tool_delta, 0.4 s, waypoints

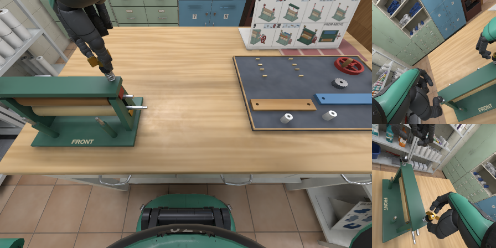R -167 170 246, -1 100 0, -71 -1 71, 29, tips 14 25 124, 24 70 125, 6 70 125, -10 42 57, -22 40 52. L -381 103 205, -1 100 1, 8 1 -100, 18, tips 17 -24 107, 17 -70 107, 6 -43 74, -10 -40 66, -21 -39 60. Base. Head 0 46. Camera 378, 0 87 50, 100 0 0

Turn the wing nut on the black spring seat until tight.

R499501500500500500517t501491500i499508500m500508499r500497506l500500507 L500500500t499501500i500500500m500500500r500500499l500500500 B500500500
